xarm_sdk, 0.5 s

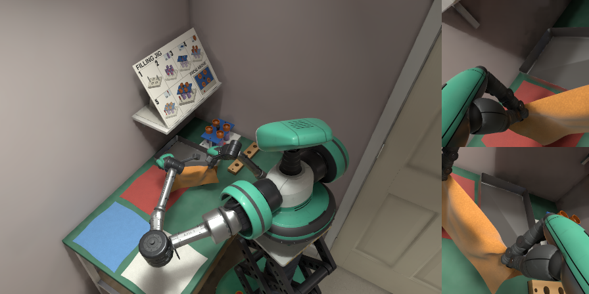R 408 75 176, 7 8 -99, 99 -9 7, 0, tips 16 47 124, 25 45 124, 8 57 127, -10 43 56, -22 42 51. L 496 234 174, 15 -6 -99, -97 17 -16, 0, tips 13 -47 124, 23 -45 124, 7 -58 126, -10 -43 56, -22 -42 51. Base. Camera -395 659 1273, 56 -44 -70, -61 -79 1
right.set_servo_cartesian([408.1, 74.7, 176.3, 176.2, -5.1, 85.3])
right.set_gripper_position(0)
right.move_thumb(15.6, 46.9, 124.4)
right.move_index(25.2, 45.3, 124.0)
right.move_middle(7.8, 57.4, 127.3)
right.move_ring(-9.9, 43.3, 55.6)
right.move_little(-21.7, 41.8, 50.7)
left.set_servo_cartesian([496.2, 234.4, 174.5, -170.9, -2.0, -100.5])
left.set_gripper_position(0)
left.move_thumb(13.4, -46.8, 124.1)
left.move_index(23.2, -45.0, 123.9)
left.move_middle(7.3, -58.0, 125.8)
left.move_ring(-10.1, -43.1, 55.8)
left.move_little(-21.9, -41.9, 50.8)
base.move(0.0, 0.0, 0.0)

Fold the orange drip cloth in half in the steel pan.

right.set_servo_cartesian([408.1, 74.7, 175.9, 176.2, -5.1, 85.2])
right.move_thumb(18.4, 76.3, 110.2)
right.move_index(18.8, 33.2, 118.0)
right.move_middle(4.7, 39.2, 117.7)
right.move_ring(-10.3, 42.9, 55.6)
right.move_little(-21.0, 41.0, 51.4)
left.set_servo_cartesian([496.2, 234.4, 174.1, -170.9, -2.0, -100.5])
left.set_gripper_position(5)
left.move_thumb(19.0, -75.9, 109.0)
left.move_index(18.5, -33.1, 117.7)
left.move_middle(5.4, -42.0, 117.3)
left.move_ring(-10.2, -42.8, 55.8)
left.move_little(-21.5, -41.9, 50.7)
base.move(0.0, 0.1, 0.0)
